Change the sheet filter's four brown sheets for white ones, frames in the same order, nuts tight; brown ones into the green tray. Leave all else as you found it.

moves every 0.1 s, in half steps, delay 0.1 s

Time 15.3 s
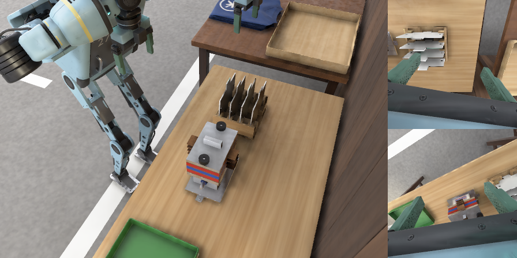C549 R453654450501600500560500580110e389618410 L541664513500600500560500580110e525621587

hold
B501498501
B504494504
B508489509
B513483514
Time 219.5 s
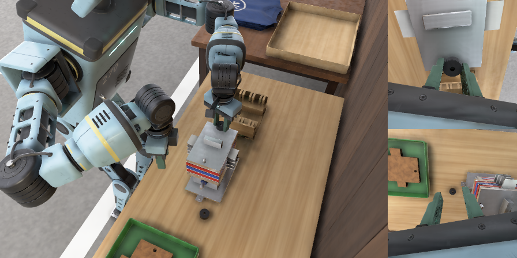C549 R475683381500600500511500599037e409644342 L517705427500600500441500581031e517651504

L500500500500614500490e500498498
L500500500500614500500
L500500500500614498500
L500500500500612498500e500498500
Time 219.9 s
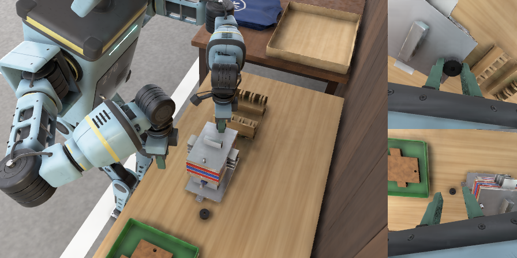C549 R475684381500600500511500599037e409644342 L517705427500600500533500595031e517651504

L500500500500612500500
L500500500500614500500
L500500500500614498500e500496500
L500500500500612498500
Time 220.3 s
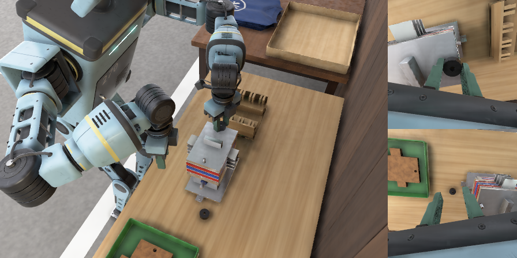C549 R475684381500600500511500599037e409644342 L516705427500600500588500547031e517651505

L500500500500614498500
L500500500500614498500e500496498
L500500500500612498500
L500500500500614498500
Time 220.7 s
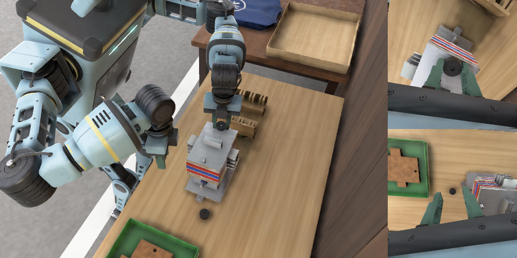C549 R475684381500600500511500599037e409644342 L516705427499600500594501465031e517650504

L500500500500614498500
L500500500500614498500e500494500
L500500500500612498500
L500500500500612498500
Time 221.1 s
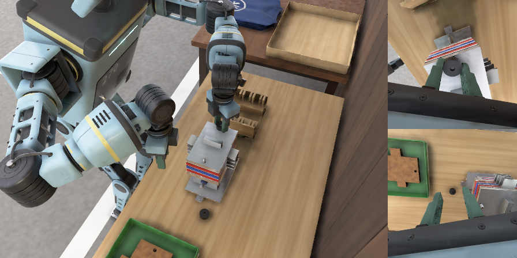C549 R475684381500600500511500599037e409644342 L516705427499600500525500403031e517650504

L500500500500614498500e500498502
L500500500500614498500
L500500500500614500500
L500500500500612500500e501498504
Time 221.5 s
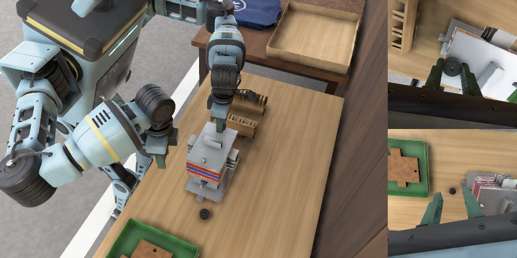C549 R475684381500600500511500599037e409644342 L516705427500600500443500418031e517651504

L500500500500612500500
L500500500500614500500
L500500500500592500500
L500500500500548500500e500494500
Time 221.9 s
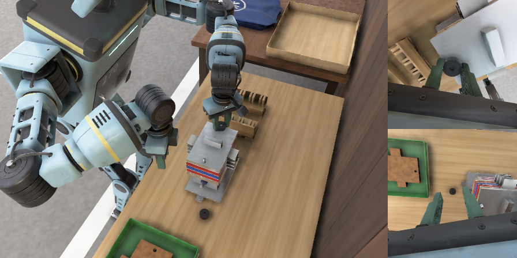C549 R475684381500600500511500599037e409644342 L516705427500600500402500482031e517651504

hold
hold
L500500500500452500510
L500498500500404500500
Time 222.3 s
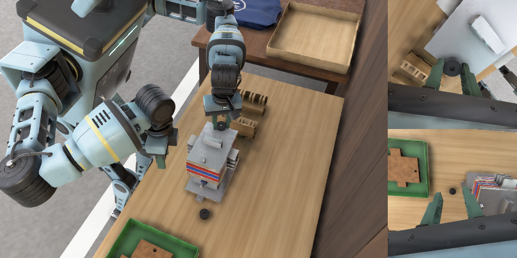C549 R475684381500600500511500599037e409644342 L516705427500600500401500484032e517650504

L500498500500388500500e500498500
L500500500500388500500
L500500500500386500500
L500500500500386500500e500498500
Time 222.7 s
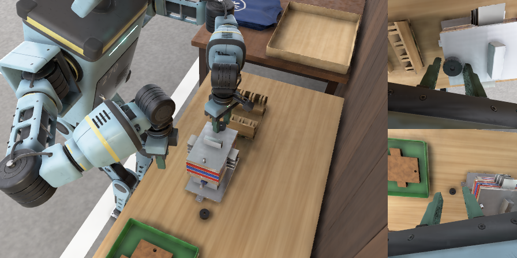C549 R475684381500600500511500599037e409644342 L516705427500600500446500416041e517651504

L500500500500388500500
L500500500500388500500
L500500500500386500500e500498502
L500500500500386500500
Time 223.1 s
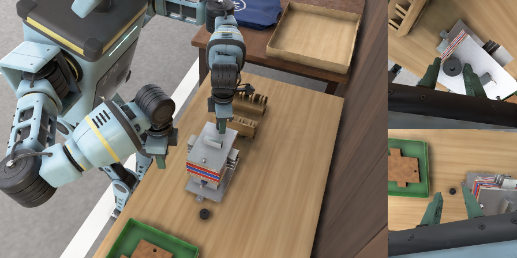C549 R475684381500600500511500599037e409644342 L516705427500600500528500404041e517650504

L500500500500386500500
L500500500500388500500e500500500
L500500500498388500500
L500500500498386500500
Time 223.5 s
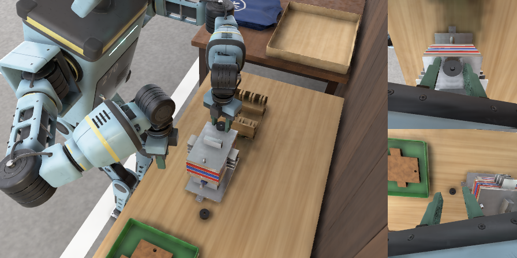C549 R475684381500600500511500599037e409644342 L517705427500600500591500458041e517650504

L500500500500386500500e498498498
L500500500500388502500
L500500500500388502500e500496500
L500502502500386500500
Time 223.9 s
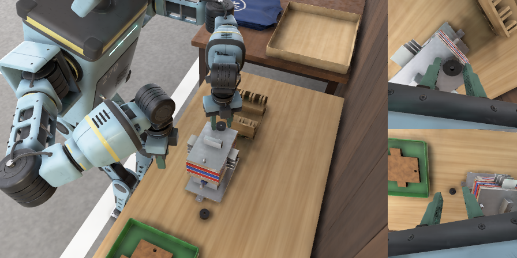C549 R475684381500600500511500599037e409644342 L516705427500600500591500541041e517650504

L500500500500386500500
L500500500498388500500
L500500500498388500500e500496500
L500500500500402500471
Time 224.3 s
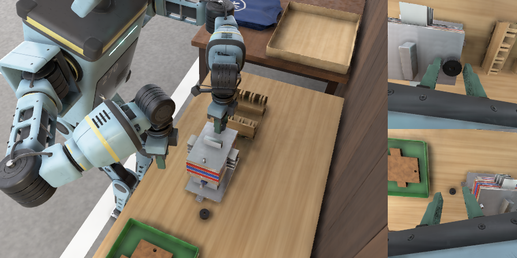C549 R475684381500600500511500599037e409644342 L516705427500600500529500596041e517651505

L500498500500480500500
L500502500500566500500
L500502500500606500500e502498500
L500502500502614500500
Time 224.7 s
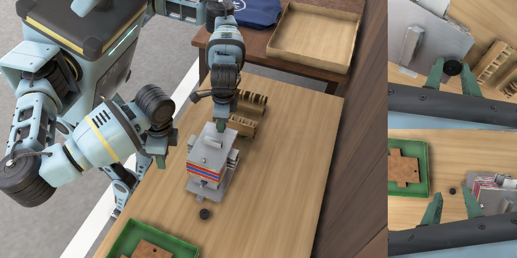C549 R475684381500600500511500599037e409644342 L517705427500600500534500594031e517650504

L500502500502614500500
L500502500500614500500
L500502500500614500500e500496500
L500502500500614498500
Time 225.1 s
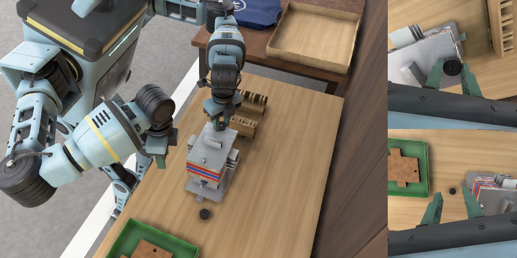C549 R475683381500600500511500599037e409644342 L516705427500600500597500526031e517650504

L500502500500612498500
L500502500502612498500
L500502500500614498500e500496500
L500502500500614498500
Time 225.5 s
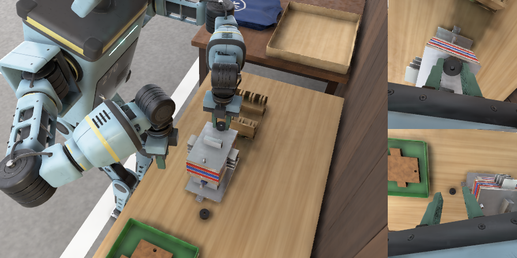C549 R475684381500600500511500599037e409644342 L516705427500600500589500454031e517650504

L500502500500612498500
L500502500500612498500
L500502500500614498500e500496500
L500502500500614498500
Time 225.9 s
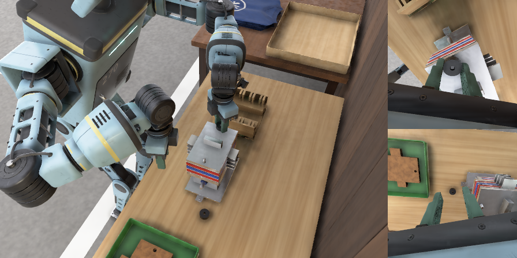C549 R475684381500600500511500599037e409644342 L516705427500600500524500403031e517650504

L500502500500614498500
L500502500500614500500e500498500
L500500500500614500500
L500500500500614500500
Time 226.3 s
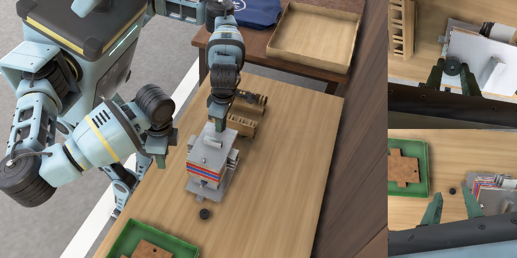C549 R475683381500600500511500599037e409644342 L516705427500600500443500418030e517650504

R500500500 L500500500500472500500e500500500
hold
hold
hold
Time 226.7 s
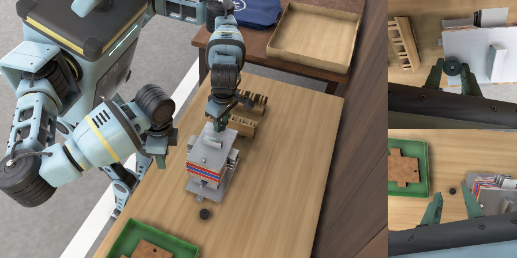C549 R475684381500600500511500599037e409644342 L516705427500600500444500417030e517650504

hold
R518524494500506500500 L500500500500500500517
R540550486500512500504
R555572481500516500500
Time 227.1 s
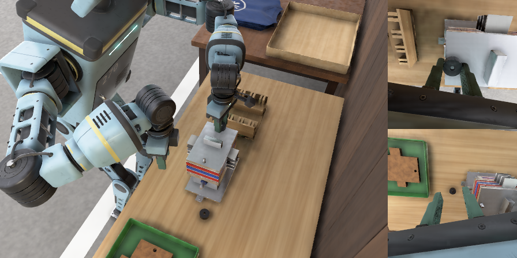C549 R477687380500600500514500599037e412646342 L516705427500600500445500416045e517650504

R562582478500518500504 L502494500
R564586477500520500500 L500466500
R564586477498520500500 L499436504500492500500
R562588478498518498500e545528518 L497434514500470500500
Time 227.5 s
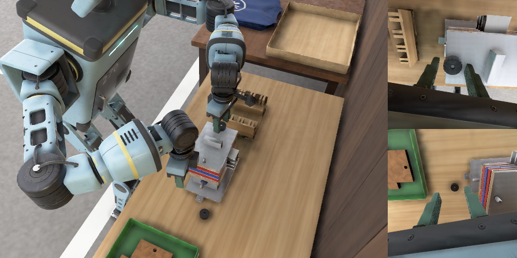C549 R491705375499600500528500596043e421653345 L517700427500600500446500416046e517647505

R557590481498518498503 L497452526500446500497
R546596485498514498500 L497468534500426502500e511478533
R533600489500508498500 L498478540500414502500e513480537
R516592493500504500500 L495486544500404500500e514486542
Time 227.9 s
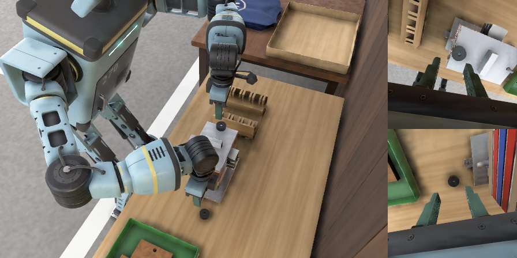C549 R502725372500600500539500592046e429661349 L516690433500600499488499401043e519641511

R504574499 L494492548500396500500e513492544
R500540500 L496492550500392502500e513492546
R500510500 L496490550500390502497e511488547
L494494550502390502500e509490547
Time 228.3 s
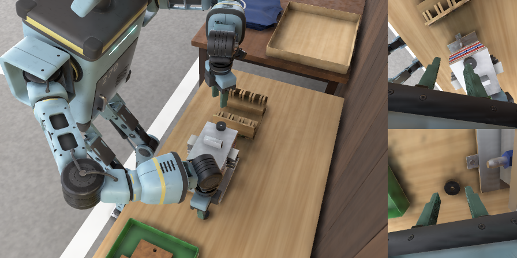C549 R504738371500600500540500592046e431666351 L515688444500600499561499421043e522640522

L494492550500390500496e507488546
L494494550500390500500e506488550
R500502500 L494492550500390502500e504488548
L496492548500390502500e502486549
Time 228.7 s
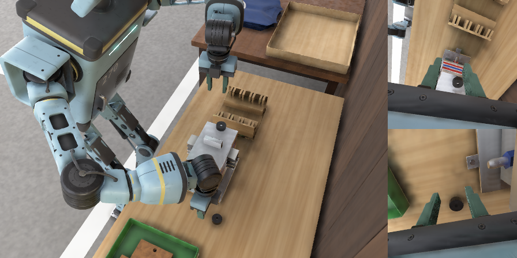C549 R503738371500600500540500592046e431665351 L513686455500600500600499492039e523637533

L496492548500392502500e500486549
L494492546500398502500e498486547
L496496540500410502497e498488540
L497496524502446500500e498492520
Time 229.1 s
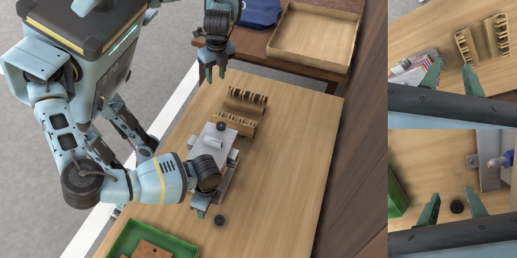C549 R503738371500600500540500592046e431666351 L512685465500600499576501565039e523634543

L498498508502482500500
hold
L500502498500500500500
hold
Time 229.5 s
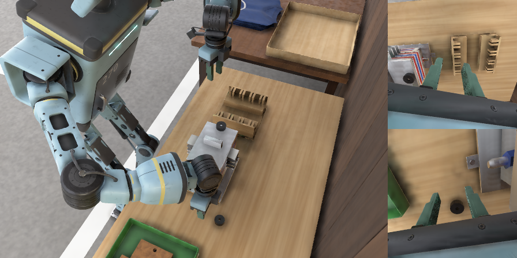C549 R503738371500600500540500592046e431665351 L512685467500600500565500576036e523633543

hold
R525500489
R548500475
R557500473 L502500500
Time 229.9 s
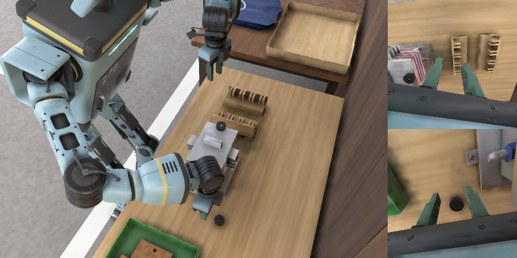C549 R510738368500600500540500592046e435666353 L512685467500600500565500576036e523633543

R550500474
R530498484
hold
hold
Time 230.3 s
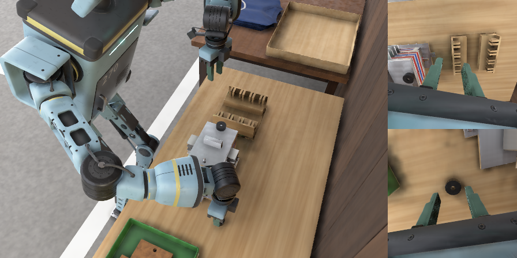C549 R516738365500600500540500592046e440666357 L512685467500600500565500576036e523633543

hold
R502518500
R502534502
R499542504
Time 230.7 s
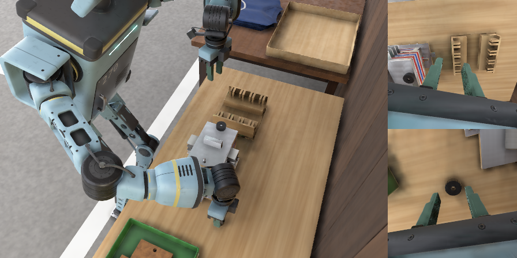C549 R516741366500600500540500592046e441668358 L512685467500600500565500576036e523633543

R500536502
R500526502
R500514500
R500506500
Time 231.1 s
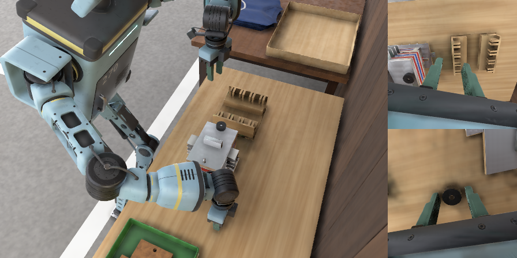C549 R516747366500600500540500592046e441671359 L512685467500600500565500576036e523633543

R500502500
hold
R500500500500500500466
hold
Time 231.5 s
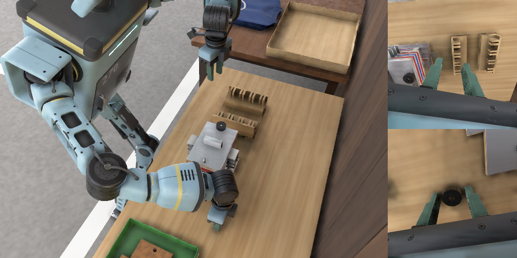C549 R516747366500600500540500592036e441671359 L512685467500600500565500576036e523633543

hold
hold
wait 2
R500468500
R500434500
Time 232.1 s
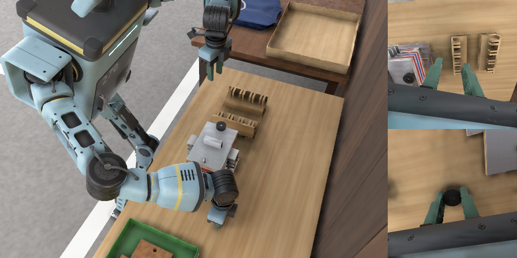C549 R516747366500600500540500592029e441670358 L512685467500600500565500576036e523634543

R500416500
R500418500
R502416500
R500414500
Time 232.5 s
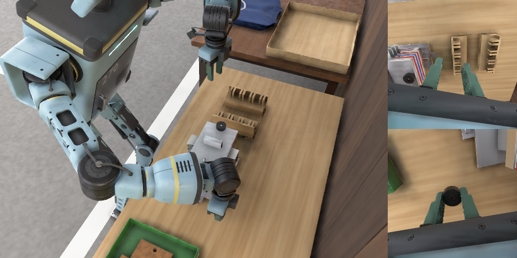C549 R516729366500600500540500592029e439662355 L512685467500600500565500576036e523633543

R498414502
R499414504500498500500
R495414515500488500500
R488414530502476500500
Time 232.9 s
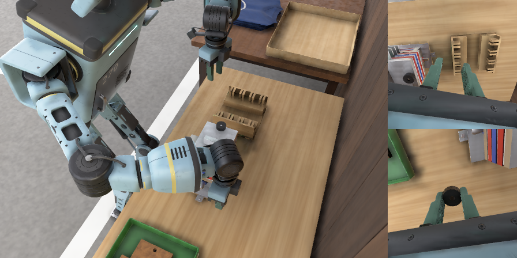C549 R515710367500600500538500593029e438653354 L512685467500600500565500576036e523633543

R478426555500456500500
R469446579500436500500e495470497
R461466598502422500500
R459482600502420502500
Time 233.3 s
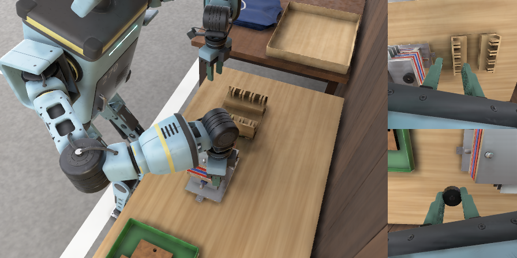C549 R510696380501600499500501600029e437647353 L512684467500600500565500576036e523633543

R468500573500440502500
R483508541502464500500
R494510521502482500500
R498506512500492500500
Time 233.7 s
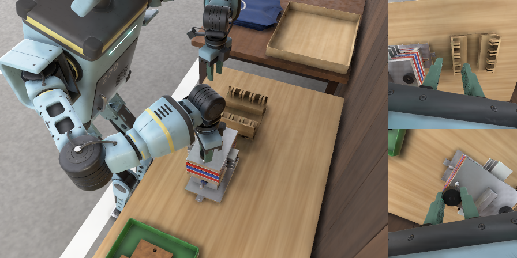C549 R503695394500600500462500592029e438648353 L512685467500600500565500576036e523633543

R498502508500494500500
R497502505
hold
hold
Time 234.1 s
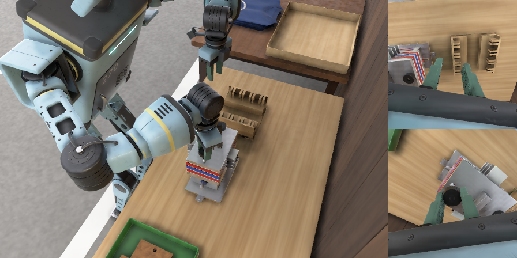C549 R503696396501600500458500591029e438648353 L512685467500600500565500576036e523633543

hold
hold
R500504498
R500510498
R500512498
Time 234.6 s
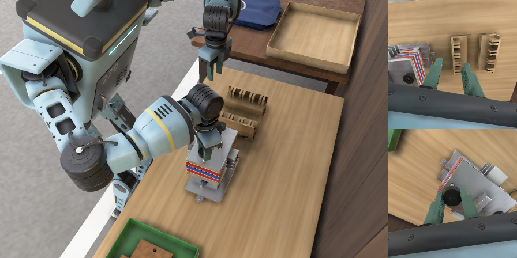C549 R503697395500600500458500591029e438649353 L512685467500600500565500576036e523633543

R500510500
R500510500
R500510500
R500510500
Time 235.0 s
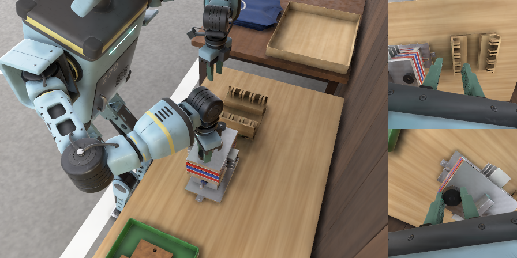C549 R503699395501600500458500591029e438650353 L512685467500600500565500576036e523633543

R500510500
R500510500
R500510500
R500510500
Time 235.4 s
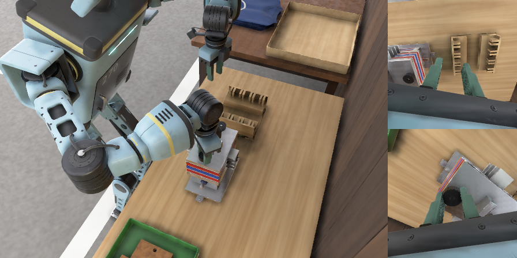C549 R503702395501600500458500591029e438651353 L512685467500600500565500576036e523633543

R500510500
R500510500
R500510500
R500510500
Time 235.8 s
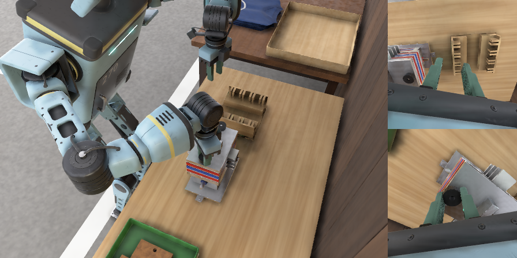C549 R503704395501600500458500591029e438652353 L512685467500600500565500576036e523633543

R500508500
hold
R500500500
hold
hold
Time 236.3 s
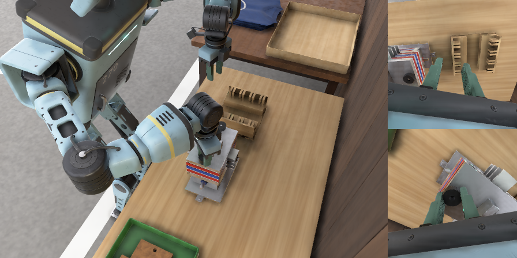C549 R503704395500600500458500591029e438652353 L512685467500600500565500576036e523633543

hold
hold
hold
R500500500500508500504
R500500500500550500500
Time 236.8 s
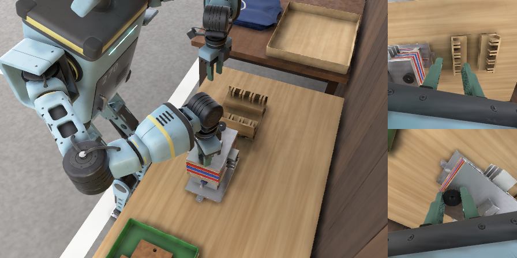C549 R503704395501600500461500592029e438652353 L512685467500600500565500576036e523633543

R500500500500594500500
R500500500500612500500
R500500500500612500500
R500500500498612500500
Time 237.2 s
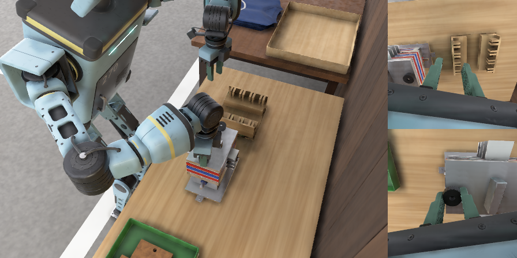C549 R503704395500600500535500594029e438653353 L512685467500600500565500576036e523633543

R500500502498612500500e500496500
R500500502498614500500
R500500502498614500500
R500500502498612500500
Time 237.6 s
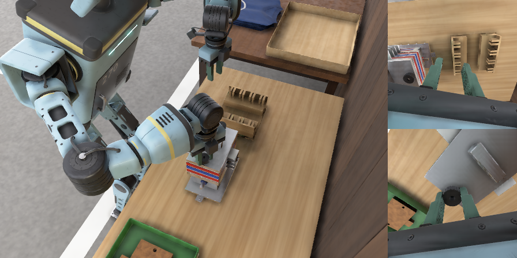C549 R503704395500600501594500535029e437653353 L512685467500600500565500576036e523633543

R500500502498612500500
R502500502498614500500e502496500
R502500502498614500500
R502500502498612500500
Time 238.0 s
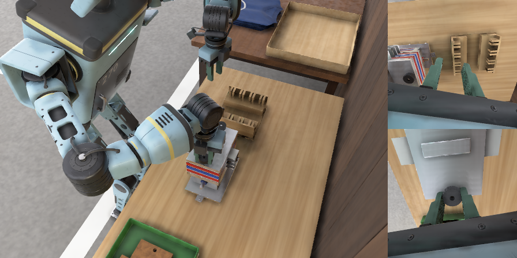C549 R503704395500600500588500452029e437653353 L512685467500600500565500576036e523634543

R502500502498612500500
R502500502498612500500
R502500500498614500500
R504500501498614500500e502498502
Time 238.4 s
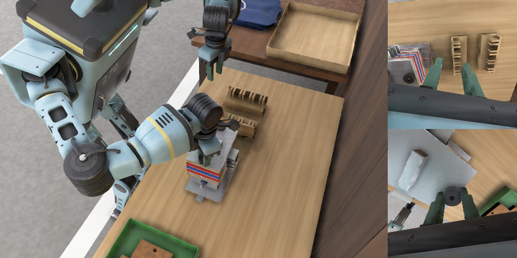C549 R503704395500600500522500403029e437654353 L512684467500600500565500576036e523633543

R504500501498614500500
R504500501498612500500
R502500500498612500500
R502500498496614499500
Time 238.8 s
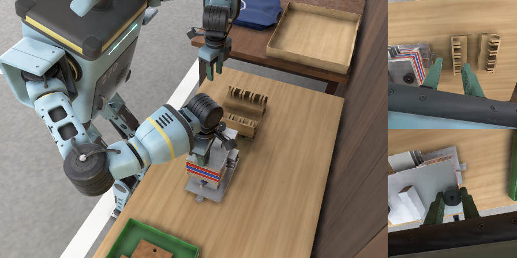C549 R503704395500600501441501419029e437655353 L512685467500600500565500576036e523633543

R502500498496614499500e502496500
R502500498496612499500
R502500498496612499500
R502500498498614500500
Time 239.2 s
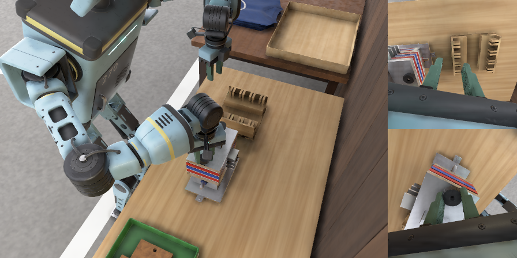C549 R503704396501600501400501491029e437655353 L512685467500600500565500576036e523633543

R500500498498614500500
R500500498498610500500e502498500
R500500498498574502500
R500500500498530502500
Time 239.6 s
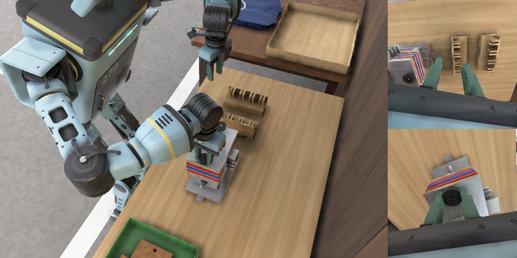C549 R503704396501600501420500560029e437655353 L512685467500600500565500576036e523633543

hold
hold
R500500498500454500512
R500500498500406500500
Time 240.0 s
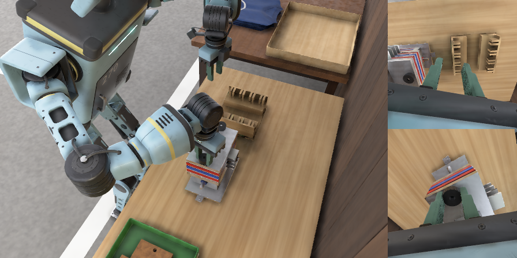C549 R503704395501600500414500551031e437655353 L512684467500600500565500576036e523633543

R500498500500388502500
R500500502500388502500
R500500500502388500500e500492500
R500500500502386500500
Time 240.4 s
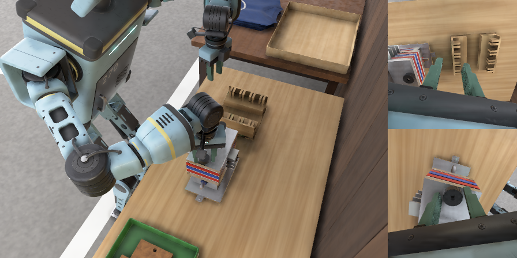C549 R503704396500600500405500470041e438655353 L512685467500600500565500576036e523633543

R500498498500386500500
R500502500500388500500
R500500500502388500500
R500500500502388500500
